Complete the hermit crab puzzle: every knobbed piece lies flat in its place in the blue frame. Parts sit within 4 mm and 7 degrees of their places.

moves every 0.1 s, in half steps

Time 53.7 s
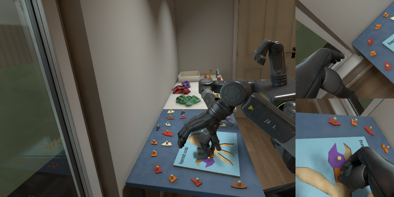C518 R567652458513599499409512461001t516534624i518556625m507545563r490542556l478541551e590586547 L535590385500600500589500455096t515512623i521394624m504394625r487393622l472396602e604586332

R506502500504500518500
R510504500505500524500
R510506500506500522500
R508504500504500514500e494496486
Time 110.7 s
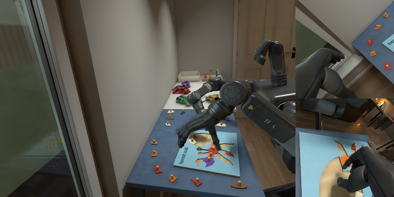C518 R580644508501600495539495408012t515527624i515566626m506543572r490542565l479539559e618592582 L535590385500600500589500455096t515512623i521394624m504394625r487393622l472396602e605586332

R484492606502580500500m500500502r500499501l500500501e617490568
R484492604502578502500m500500502e611490552
R484494606502578500500m500501502r500499501e605492540
R484494606500578500500e601492530
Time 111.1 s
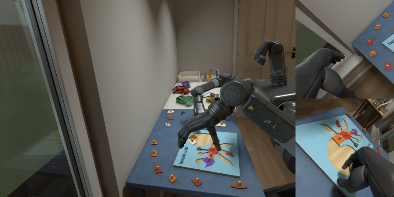C518 R576643530499600496481496402012t515527624i515566626m506543574r490540566l478539560e642590594 L535590385500600500589500455096t515512623i521394624m504394625r487393622l472396602e605586332

R484496606502580500500e596492522
R484496606502578500500e582494514
R484496606502578500500e572496507
R484498604502578500500
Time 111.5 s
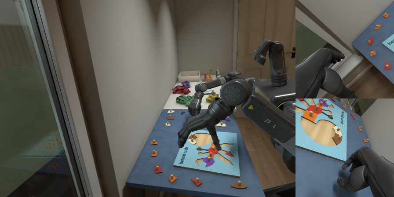C518 R572643553497600498429497429012t515527624i515566626m506543574r490540566l479539560e660589598 L535590385500600500589500455096t515512623i521394624m504394625r487393622l472396602e605586332

R484498604502578500500
R484502602500578498500
R482502602500580498500
R482502604502580498500
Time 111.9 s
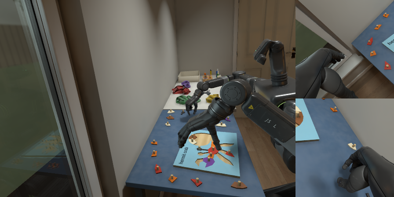C518 R569643575498600499402498480012t515527624i515566626m506543574r490540566l479539560e669589598 L535590385500600500589500455096t515512623i521394624m504394625r487393622l472396602e605586332

R480502606502580498500
R482504606500580498500
R480504604500580498500
R480504604502580498500e466494501
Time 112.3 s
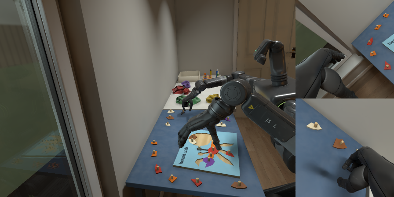C518 R565644598499600500408499538012t515527624i515566626m506543574r490540566l479539560e668590598 L535590385500600500589500455096t515512623i521394624m504394625r487393622l472396602e605586332

R480506602502578498500e454492499
R484504592502570500500
R486504576500560500500
R491506554500542498500
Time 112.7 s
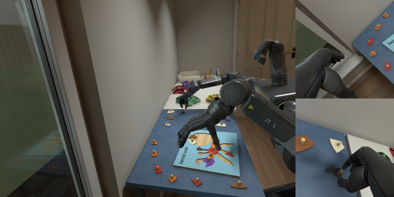C518 R562646617499600500436500577012t515527624i515566626m506543574r490540566l479539560e659589597 L535590386500600500589500455096t515512623i521394624m504394625r487393622l472396602e605586332

R493506532502526498500
R498512516502514498500
R500516506500506500500
R500512502
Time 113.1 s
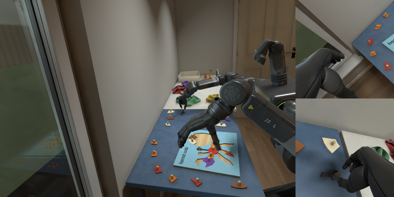C518 R561649620500600500443500582012t515527624i515566626m506543574r490540566l479539560e655590597 L535590386500600500589500455096t515512623i521394624m504394625r487393622l472396602e605586332

hold
hold
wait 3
R502496496
hold
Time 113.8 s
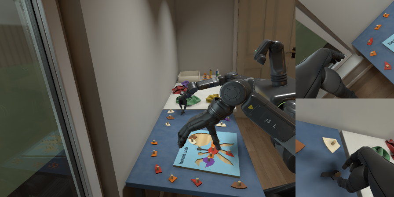C518 R561649620500600500443500582012t515527624i515566626m506543574r490540566l479539560e654590597 L535590386500600500589500455096t515512623i521394624m504394625r487393622l472396602e605586332

hold
hold
R502508500
R502518500
R500524500
